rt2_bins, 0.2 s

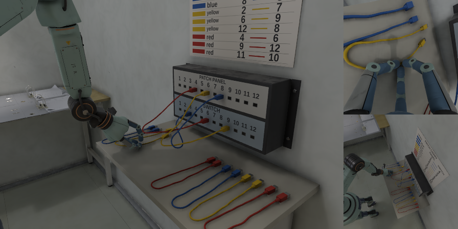R 508 215 16, 71 2 -70, 37 -86 36, 8, tips 0 -11 145, 11 7 146, -10 6 146. Base. Camera 126 -531 414, 55 76 -34, 80 -59 -3

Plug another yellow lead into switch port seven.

0 128 128 128 128 128 128 225 128 126 129 128 128 129 127 128 128 128 128 128
